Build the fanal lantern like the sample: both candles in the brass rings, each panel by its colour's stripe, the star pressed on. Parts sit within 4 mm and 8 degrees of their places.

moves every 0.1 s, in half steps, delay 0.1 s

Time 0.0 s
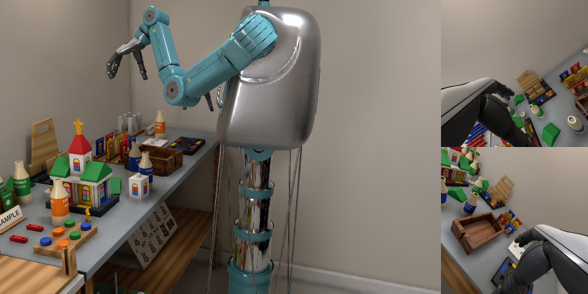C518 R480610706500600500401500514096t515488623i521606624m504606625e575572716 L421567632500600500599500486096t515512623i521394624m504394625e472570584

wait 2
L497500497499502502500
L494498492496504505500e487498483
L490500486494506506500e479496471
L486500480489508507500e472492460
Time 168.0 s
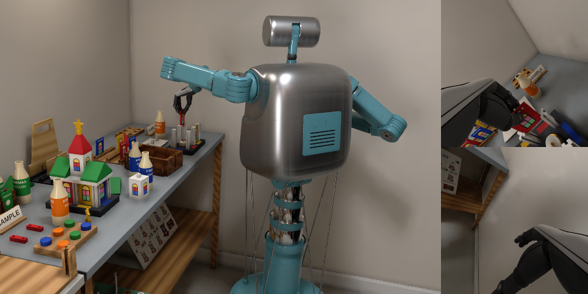C518 R624670756504600492452509587096t515488623i521606624m504606625e682619685 L459629762494600504594507467000t516462624i522447625m503448625e455567687

L500542500e499518502
L500544500501502498500e502514505
L500544500
L500542500503500499500
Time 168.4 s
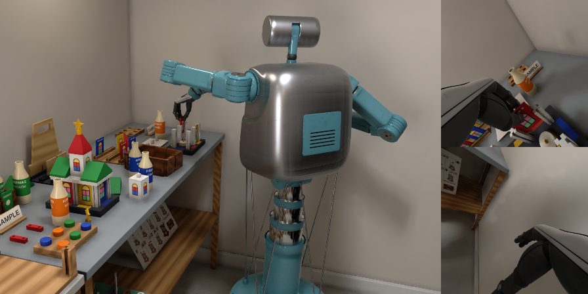C518 R624670756504600492452509587096t515488623i521606624m504606625e682619685 L459639762496600504594506466000t516462624i522447625m503448625e455572687

L500534500503500499500
L500524500
L498516499
L499512497
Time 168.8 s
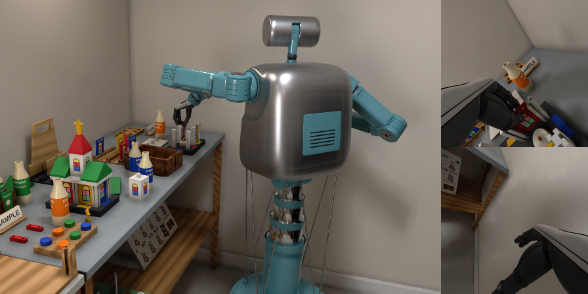C518 R624670756504600492452509587096t515488623i521606624m504606625e682619685 L459645762496600505594505466000t516462624i522447625m503448625e455575687

hold
hold
hold
Lt500495498i499502499m501502499
Lt500499500i500501500m500501500
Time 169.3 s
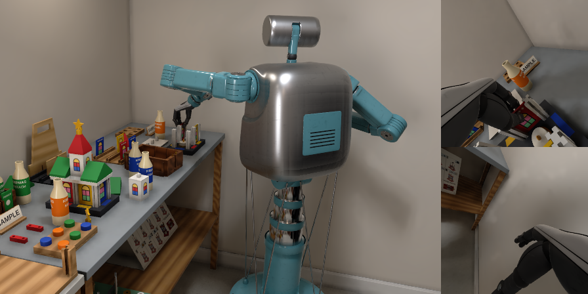C518 R624670756504600492452509587096t515488623i521606624m504606625e682619685 L459646761496600505594505466000t516462624i522446625m504448625e455576687

Lt500501500i500499500m500499500
Lt500502500i500498500m499498500
Lt500502500i500497500m500497500
Lt500503500i500497500m500497500
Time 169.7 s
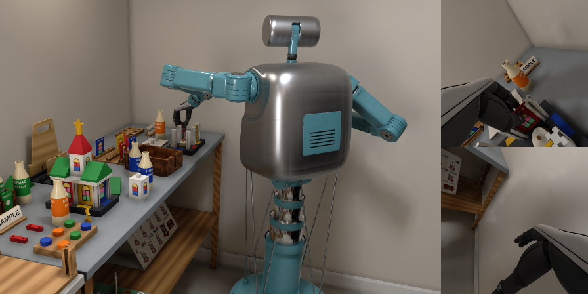C518 R624670756504600492452509587096t515488623i521606624m504606625e682619685 L459646761496600505594505466003t515464624i521445625m503446625e454576687

Lt500508500i500492500m500490500
Lt500507500i500492500m500490500
hold
Lm501497500
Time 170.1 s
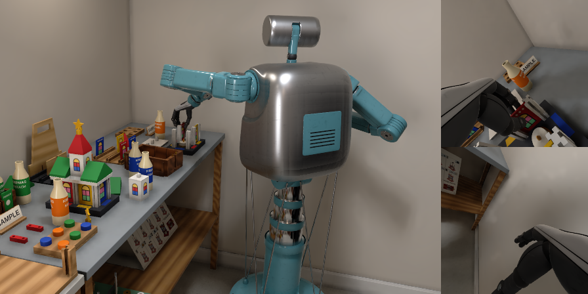C518 R624670756504600492452509587096t515488623i521606624m504606625e682619685 L459646761496600505594505466020t515471624i522436625m503436625e454576687

hold
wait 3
L500492500
L500482500
L489466494
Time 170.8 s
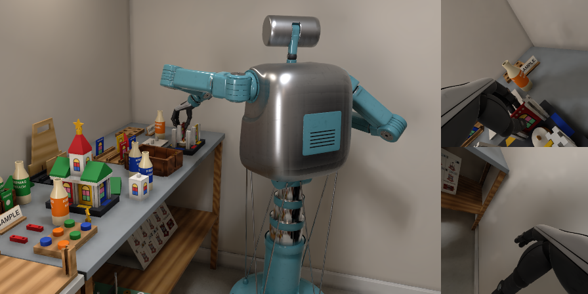C518 R624670756504600492452509587096t515488623i521606624m504606625e682619685 L459644761496600505594505466021t515472624i522435625m504435625e454575687

L473452482
L448452467499500497500
L426466452e466478435
L412482443497498497500e467484426
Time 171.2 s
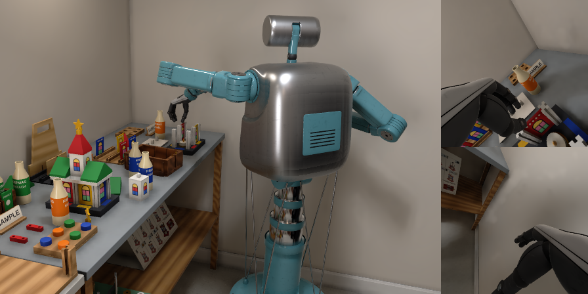C518 R624670756504600492452509587096t515488623i521606624m504606625e682619685 L453636758497600505594505466021t515472624i522435625m504435625e451572681

L409492440495498496500e471492426
L409496440497498497500
L408498442497498497500
L408500442497498497500
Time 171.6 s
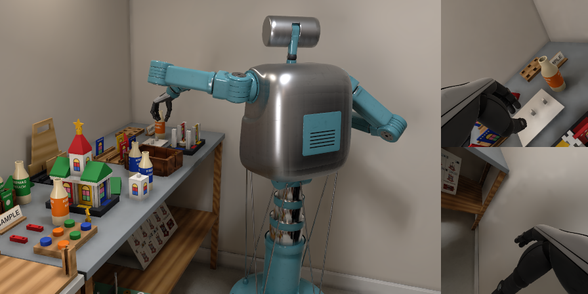C518 R624670756504600492452509587096t515488623i521606624m504606625e682619685 L434634745499600503594502467021t515472624i522435625m504435625e444570665

L409502440497498497500
L409504440497498497500e493500449
L408506442497498497500
L412510443
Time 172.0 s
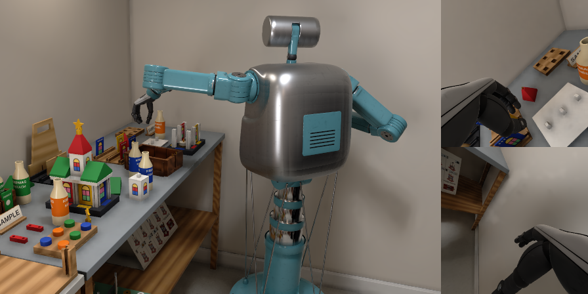C518 R624670756504600492452509587096t515488623i521606624m504606625e682619685 L412634731502600500595498468021t515472624i522435625m504435625e441571650

L421516448498498499500
L435518457498498499500
L452520468
L469522480
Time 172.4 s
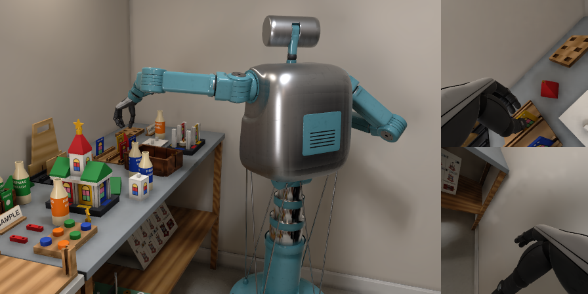C518 R624670756504600492452509587096t515488623i521606624m504606625e682619685 L398637722504600499595496469021t515472624i522435625m504435625e441573646

L484520490
L493514495
hold
hold
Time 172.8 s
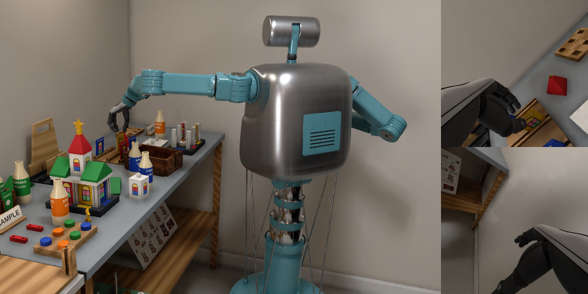C518 R624670756504600492452509587096t515488623i521606624m504606625e682619685 L393641719504600499595496469021t515472624i522435625m504435625e441575645

hold
L502510501
L500522500
L500532500
